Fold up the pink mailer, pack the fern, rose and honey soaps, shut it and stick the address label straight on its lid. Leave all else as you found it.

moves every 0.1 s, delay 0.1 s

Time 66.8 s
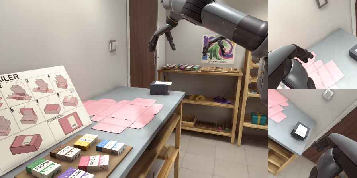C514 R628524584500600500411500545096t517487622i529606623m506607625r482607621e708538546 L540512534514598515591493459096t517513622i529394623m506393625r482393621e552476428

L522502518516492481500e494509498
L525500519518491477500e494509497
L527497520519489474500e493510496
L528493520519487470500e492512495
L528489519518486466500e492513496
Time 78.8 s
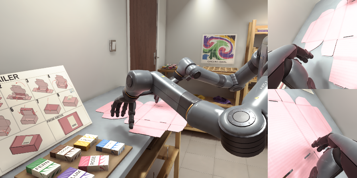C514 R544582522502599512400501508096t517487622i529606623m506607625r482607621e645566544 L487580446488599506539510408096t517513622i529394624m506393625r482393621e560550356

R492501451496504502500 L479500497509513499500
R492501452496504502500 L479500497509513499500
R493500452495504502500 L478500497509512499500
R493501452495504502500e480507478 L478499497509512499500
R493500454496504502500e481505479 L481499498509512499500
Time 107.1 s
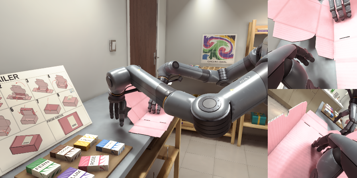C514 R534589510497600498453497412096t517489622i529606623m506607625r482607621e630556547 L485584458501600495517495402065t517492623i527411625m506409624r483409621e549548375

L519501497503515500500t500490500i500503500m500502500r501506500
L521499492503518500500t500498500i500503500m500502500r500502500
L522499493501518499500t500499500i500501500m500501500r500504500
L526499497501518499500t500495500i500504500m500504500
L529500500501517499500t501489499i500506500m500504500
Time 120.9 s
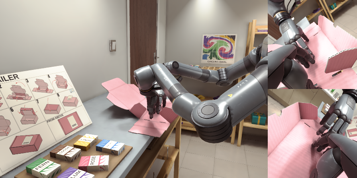C514 R534589510497600497454496411096t517488622i529606623m506607625r482607621e630556546 L521584476501600502470502405062t517492623i527414625m506414624r484414621e552553377

Rm500494502
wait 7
R501501501 Lt500504500i500497500m500496500r500496500
R501492501m500494501 Lt500507500i501494500m500493500r499493500
R500489501t501502500
R502488502500501500500t499498500m500503499 Lm500497500
R513487514501504500500t499497500m500505499 L502499503
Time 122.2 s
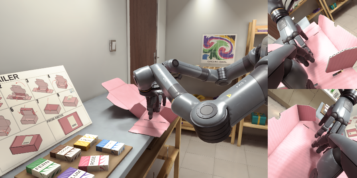C514 R535584511499600498452497412096t518490622i529606623m506603625r482607621e630554547 L520584477501600502470502405074t517499623i528408625m506408624r483407621e551553377

R523485528501508499500m500505499 L503500508
R525486537501509499500t499498500 L506501517500499500500
R524488540501509499500 L509502525
R520490541501508499500 L509503528
R517493542501506499500 L509504526501499500500
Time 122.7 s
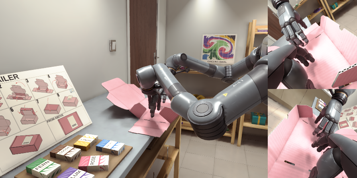C514 R547578530499600500440500420096t517487622i529606623m506607625r482607621e645552555 L524585487501600502471502404074t517499623i528408625m506408624r483407621e550554385

R515495543501506499500 L505511516
R514496545501508499500 L503519507
R511498546500509499500 L501518502
R506500546499509500500 L500512500
R495504543499511501500 L500512499
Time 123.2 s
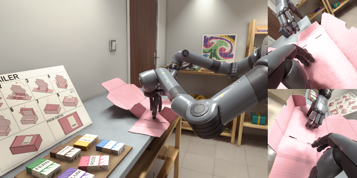C514 R554576554500600500428500430096t517487622i529606623m506607625r482607621e654548559 L526590492500600502472502404076t516501623i528408625m506408624r483407621e551556388

R482508540499512501500 Lt500498501
R470510532499512501500
R463512524499511502500 L498511497t501496501
R458514517499509503500
R458515511499508503500
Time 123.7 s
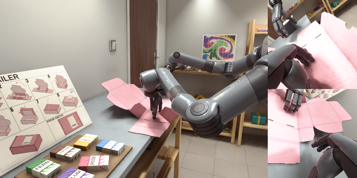C514 R539581571496600496415495447096t517487622i529606623m506607625r482607621e641547557 L526590492500600501472501404076t516501623i528408625m506407624r483407621e551556389

R472510505 Lt501496501
hold
Lm500500501
Lt500496500
hold
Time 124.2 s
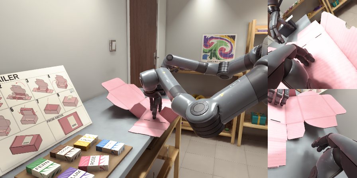C514 R532583572494600496414493450096t517487622i529606623m506607625r482607621e635547555 L526590492500600501472501404076t517500624i528408625m506407625r483407621e551556389

hold
R497501500
R496502500 Lt500495501
R496502500
Lm500501500
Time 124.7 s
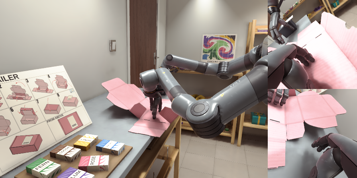C514 R532583572494600496414493450096t517487622i529606623m506607625r482607621e635547555 L526590492500600502472501404076t517500624i528408625m506407625r483407621e551556388

hold
Lt499495500
R497502499t500504502i499492502m500497500r500497500
R493503490t500510502i499487502m500492500r501492500
R489505480t500511501i499485501m500488500r501488500 Lt499494501
R487506477t500512501i499489500m500488500r501488500
R488504477t500512500i499490500m500488500r501488500
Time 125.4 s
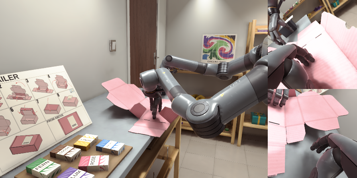C514 R528585565494600496413493450076t517499624i527590625m506595625r483595621e633548553 L526590492500600501472501404076t517500623i528408625m506407625r483407621e551556388

R498500483502494498500t500511500i500496500m500488500r501489500
R508497490503486496500t500504500i500496500m500495500r500495500 Lm500502500
R512495493503483496500t500504500m500495500r500496500 Lt499494501
R514496493502483496500t500504500i500497500m500499500
R516498490501483497500t501511500i500494500m500498500
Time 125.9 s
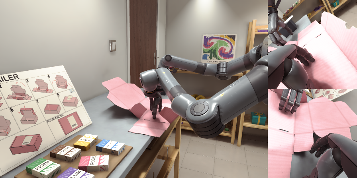C514 R532582559499600500427500432057t517510624i527583625m506584625r484584621e632546554 L526590492500600501472501404076t517501624i528408625m506408624r483407621e551556388

R518500486500482499500t501517498i499490499m500496499 Lt500492501
R520503481499482499500t500498500i500502500m500499500
R521507477499484499500i501507500e513505503 Lt500494501
R518512470500487498500i501512501e514507502 Lt500493501i500503500
R511507467500492499500i501508500 Lt500491501i500504500m500501500
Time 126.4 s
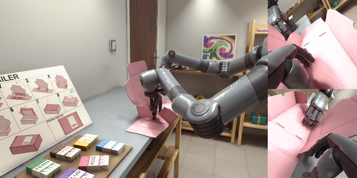C514 R543582547499600500449499414054t517512624i527582625m506583625r484584621e638548555 L526590492500600501472501404078t517504623i528409625m506410624r483407621e551556388

R506503466500495499500i500505500
R502503464 Lt500491501m500499501
R494505462i500499500 Li500499501
R487508459i500497500m500502500 Lt501492501r500499500
R482510466i500496500 Lt501492501i501494500
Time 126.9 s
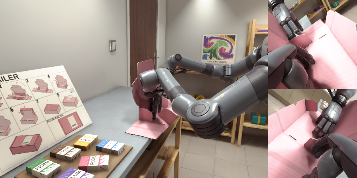C514 R544583533498600498450497413056t517511624i527586625m506582625r485579621e639553553 L526590491500600502471502404075t516504623i527416625m506410625r483409621e551557388

R478511476502495498500r499506499 L498511500t501493501m500498500
R477511485 Lt501493501
R478510489r500505499 Li500495500
R486507492r500504500
R493506494
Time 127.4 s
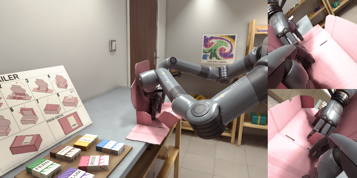C514 R534586526498600497453497412054t517511624i527583625m506580625r484584621e630553549 L525590491500600503472502404080t516507623i528409625m506412624r483408621e551557388

Rm500505500r500502500 Lt500490501i500501500
R500505497 L501510501t501488502i500502500m500498501
R518500501m500506500
R537494509502497497500m500505499r500500499
R541490525502495498500m500503499r500499500
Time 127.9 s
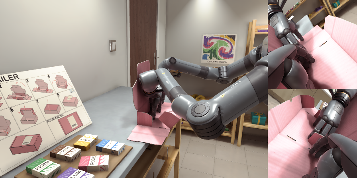C514 R542585527499600498455498411056t517511624i527583625m506585625r484586621e637553552 L525590491500600502472502404079t517506623i527410625m506411624r483408621e551556388

R535490539501494500500m500500499r500498500 L501511501t500490501m500498500
R530489546497494501500m500498501 Lt500490501
R528487546494494501500m500497501 L501511501
R529488541493495502500
R532490531493496502500 Lt500490501i500499500
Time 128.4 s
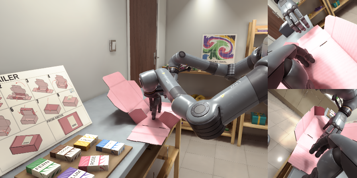C514 R561578547496600492465492407055t517511624i527583625m506583625r484584621e652549558 L525590491500600502472502404078t517506623i527411625m506411624r483408621e551556388

R540496512494497501500 Lt500491501
R546502493494498501500 Lt500492501i500498500
R549504484494498501500 L501511500m500498501
R548504484494498501500 Lt500493501i500497500
R548504484494498501500
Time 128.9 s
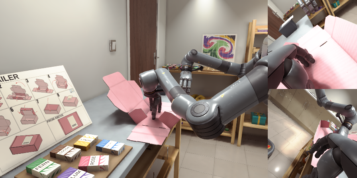C514 R584577545493598483470482406055t517511624i527583625m506583625r484584621e677550556 L525590491500600502472502404078t517505623i527411625m506410624r483408621e551556388

R544506483495498501500
R519513479e522501491 Lt500491501
R491520477500499499500 Lt500490501i500501500
R475519482502500498500 L500511500i500502500
R470513489503502498500 Lt501489501m500499500
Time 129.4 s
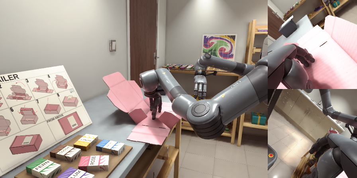C514 R593585533493598479472478406055t517511624i527583625m506583625r484584621e685552553 L525590491500600502472502404079t516505623i528409625m506410624r483408621e551556388

R468505499504503498500
R467500506505504498500
R465498507507505498500 Lt501491501i500501500
R464497505508506497500
R464498501508507497500 Lm500499501
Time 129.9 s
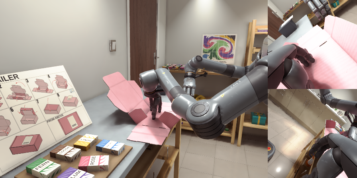C514 R577585534496599489465489407055t517511624i527583625m506583625r484584621e668552557 L525590491500600502472502404079t516505623i528409625m506409624r483408621e551556388

R465499496507507498500 Lt500492501
R466500491505507499500 Li500500501
R468502486504506499500 Li500499500
R472503481 Li500499500
R477503476 Lt500490501i500501499
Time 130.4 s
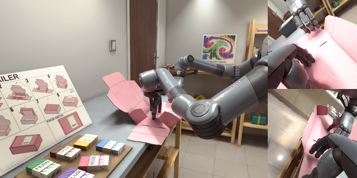C514 R559584529500600500454500411055t517511624i527583625m506583625r484584621e652553556 L525590491500600502472502404079t516505623i528409625m506409624r483408621e551556388

R486504474 Li500502500m500500501
R495505475
R505505482 Lt500491501i500500501
R511504489 Lt500492501i500499500m500499500
R508502495
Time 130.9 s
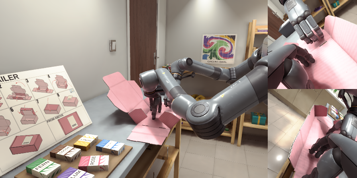C514 R556586517499600500453500412055t517511624i527583625m506583625r484584621e651556554 L525590491500600502472502404078t516505623i527411625m506409624r483408621e551556388

Lt500491501
R499501501
R496501503
R484497510499498500500 Lt501492501
R471493517498496500500t500502500i500497500m500497500r500497500
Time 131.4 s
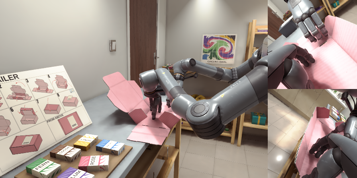C514 R556586517499600500454500411055t517511624i527583625m506583625r484584621e649555554 L525590491500600502472502404078t516505623i527410625m506409624r483408621e551556388

R464491520498496498500i500498500m500499500r500496500 Lt501493501i500499500
R463491520498497496500t500509499i500495499m500497499r501494500
R463490519498498494500t500503500i500496500m500496500r500496500
R463490518498498493500t500504500m500497500r500495500 Li500498500
R461490517498498492500t501511499i499493500m500495500
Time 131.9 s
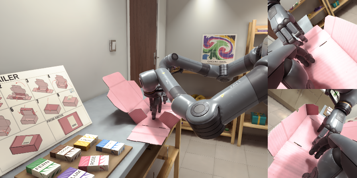C514 R538580527506600495460498409045t517516624i526578624m506579625r485578621e625547550 L525590491500600502472502404078t517505623i527410625m506409624r483408621e551556388

R464491516498499492500t501521496i499488498m500493499
R478495511499499495500t501519496i499488498m500492499
R493500505500500498500t499492501i500504500m500501500
Ri501508502m500503501 Li500499500
hold
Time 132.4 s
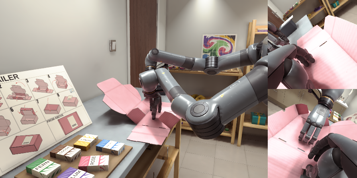C514 R527576531516598493462499408027t517528622i526570624m506573624r485575621e611538544 L525590491500600502472502404079t517505623i527410625m506409624r483408621e551556388

Lt500492501
R498502502
hold
Rr500500501
hold
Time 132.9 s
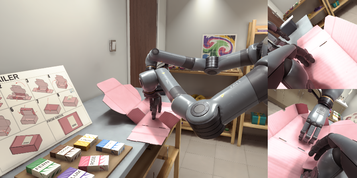C514 R527576532516599493461499408039t517519623i526575625m506575625r485575621e611538544 L525590491500600502472502404079t517505623i527410625m506409624r483408621e551556388

R501499507500501501500t500495500i500505500m500505500r500505501 L501506500
R504494518500503504500t500492500i501508500m500508500r499508500 L501498500
R506494526499507507500 L501492501
R506499529499510510500r500505499 L500489501t501498501i500498500m500499501
R505504527499511511500r500501499 L499492492501499500500t500501500
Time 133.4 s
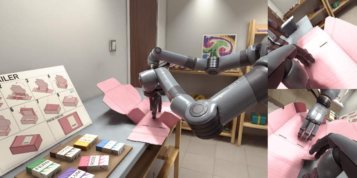C514 R528575540507599491455496411054t517512624i527582625m506582625r484583621e620541550 L525588492501600502472502404073t517498624i528409625m506408624r483408621e550556388

R501507523499512510500 L495498476500498500500
R495510518498513508500 L492502465500496500500
R488513512497514505500 L491502463500496500500
R484515506497515503500e504507498 L494505472500497500500
R483517502498516503500 L497510488
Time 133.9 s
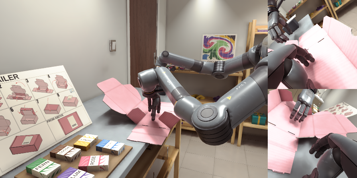C514 R524580550489599488433484427055t516511623i527583625m506583625r484583621e627546551 L522588476500600503477503403075t517499624i528408625m506407625r483408621e554556374

R488514500499512502500 L499513499
R496507500499506501500 L501512502
R499502500 L501512500t500498500
hold
Lt501495501
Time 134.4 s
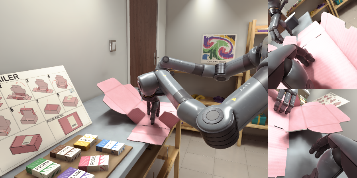C514 R521583550486598488425481436055t516511623i527583625m506583625r484583621e628549551 L522590476499600502478502403078t516502623i528408625m506408625r483408621e554556374

hold
Lt501494501
hold
Lt501493501
R499501500 Lt501492501
hold
R499502501 Lt501492501m500501500
Lt501491501
Lm500501500
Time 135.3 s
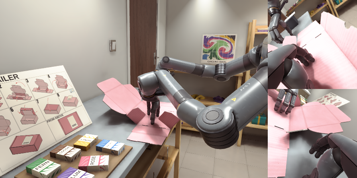C514 R521584550486598488426481436055t516511623i527583625m506583625r484583621e629549551 L522590476499600502478502403078t516502623i528408625m506407624r483408621e554556375

R498501498 Lt501490501
R498502486498499501500
R498503474497498503500 Lt501489501
R503501471496496504500
R509498473497494503500 Lt501489501
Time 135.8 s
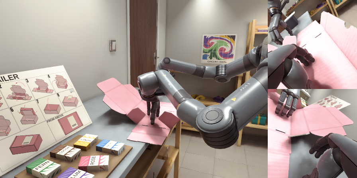C514 R521584542483597485428477435055t516511623i527583625m506583625r484583621e631553550 L522590476499600501478501403077t516501623i528408625m506406624r483408621e554556375

R514496477499489501500 Lt501488501
R516496480501485498500 Lm500502500
R512496482504484496500 Lt502488501
R508497484507484495500 Lm500503501
R505499483509485494500 Lt502487502
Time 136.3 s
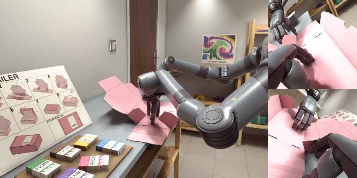C514 R529582530488598484445480419055t516511623i527583625m506583625r484583621e631552550 L522590476499600501478501403077t516501623i528407625m506406624r483408621e554556375

R504500481510487494500
R504502476509491494500 Lt502486501
R503505472507495495500
R499508471504498498500 Lm500504500
R493510472r500501501
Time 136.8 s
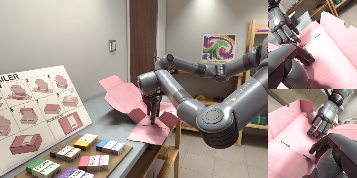C514 R532583518500600499459499409055t516511623i527583625m506583625r484582620e625550548 L522590476499600502478501403077t517500624i528407625m506406625r483408621e554556374

R487512480 Lt502486500
R484511488
R489508495r500502500 Lt502486501m500504501
Lt502485501
R498503501r499506500
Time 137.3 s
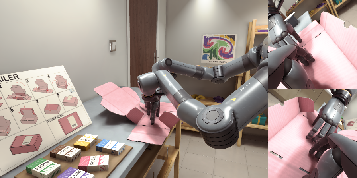C514 R527586510499600499459499409055t516511623i527583625m506583625r484579621e621551544 L522590475499600502478501403076t517500623i528407625m506407625r483408621e554556374

R502502501500500499500 Lm500504500
R520497506r499506501
R538492514500498499500
R540491528500496500500e536497523
R533492541499494500500r500498500 Lm500501500
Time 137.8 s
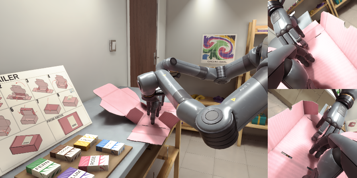C514 R539584514499600500461500408055t517511623i527583625m506583625r484586622e633552551 L522590475499600501478501402072t518497624i528407625m506409625r483408621e554556375

R527490547496494500500r500497499 Lt501488501
R525487547494494500500
R527487542493495501500 Lt500489501m500500501
R530490532493496502500 Lm500499501
R539495514493496501500
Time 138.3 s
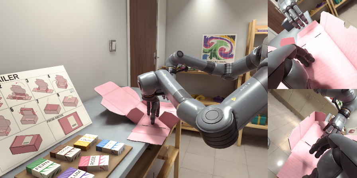C514 R555578536496600491471491405055t516511623i527583625m506583625r484583621e648548558 L522590475499600501478501402072t517498624i528407625m506410625r483408621e554556375

R547501496494497500500 Lt500490500m500498500
R550504488495498501500 Lm500497500
R550504486494498501500
R550504486494498500500 Lm500497500
R547504487494498500500 Lt500491501
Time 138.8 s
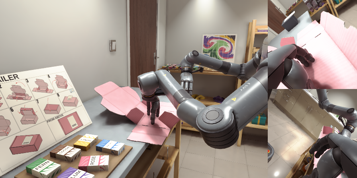C514 R582578532494598481477480405055t516511623i527583625m506583625r484583621e676549557 L522590475499600501478501402072t517497624i528407625m506409624r483408621e554556374

R528503493 Lm500496501
R508502498
Lt501492501
Lm500497500
Lt500492500m500497500
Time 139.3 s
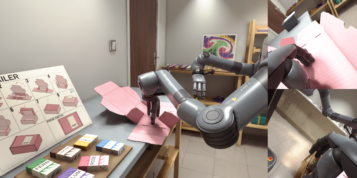C514 R593579528494597477478476405055t517511623i527583625m506583625r484583621e684549555 L522590475499600501478501402073t517498624i528407625m506408625r483408621e554556374

Lm500497500
R498501502
Lt500492500
Lt500493501
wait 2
R490511489
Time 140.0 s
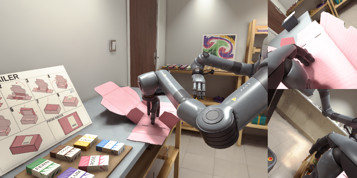C514 R593579529494597477478476405055t517511623i527583625m506583625r484583621e683549555 L522590475499600501478501402074t517498624i528407625m506407625r483408621e554556375

R481520478501500500500
R475518479503500499500 Lt500493500
R472512487504501499500
R468505497505503499500
R466500503506504499500 Lt500494501
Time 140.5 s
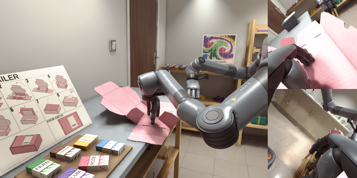C514 R580586521496598482476482405055t517511623i527583625m506583625r484583621e671554555 L522590475499600501478501402075t517498623i528407625m506407624r483408621e554556374

R464498504507505498500
R463498503508506497500
R464498498508507498500r500500501
R465499493507507498500 Lm500499501
R466500488505507498500
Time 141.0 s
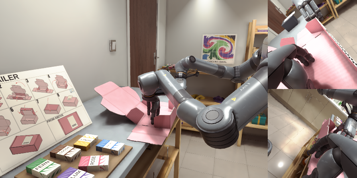C514 R561584521499600496464496407055t517511623i527583625m506583625r484583621e653553556 L522590476499600501478501402075t517499624i528407625m506407625r483408621e554556375

R468501484504506499500 Lt501494501
R473503478 Lm500499500
R479504473m500501500
R487504472r500500499
R496505474
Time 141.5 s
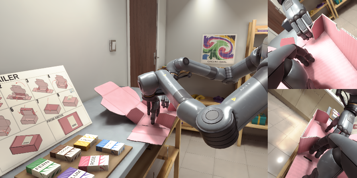C514 R548585509500600499459499409055t517511623i527582625m506583625r484583621e640555552 L522590476499600501478501403075t517499624i528407625m506407625r483408621e554556375

R506504481
R512503488i500501499
R508502495500500500500i500502499 Lt500494500
hold
R499501500
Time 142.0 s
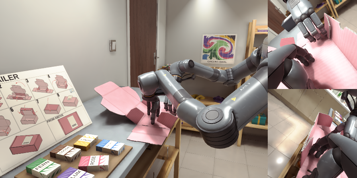C514 R552586503499600500459500409055t517511623i527583624m506583625r484583621e642556551 L522590476499600501478501403075t517499624i528407625m506407624r483408621e554556375

R497501502
R484497508499498500500
R469492515498496500500t500503500i500497501m500497500r500497500
R462491517498496498500t500505500m500498500
R461491517498497496500t501511499i500494500m500497499r500495500
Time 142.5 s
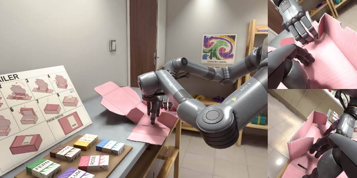C514 R542583508501600497463498407052t517513623i527581625m506581625r484581621e632553550 L522590476499600501478501402075t517499623i528407625m506407624r483408621e554556375

R461490516498497494500t501519498i499490499m500494499
R461490515499498492500t501519497i499489499m500493499r500495500 Lt501494501m500500501
R462490514499499491500t500497501i500499501m500497501
R464491513499499491500i500503501m500499501
R477495509
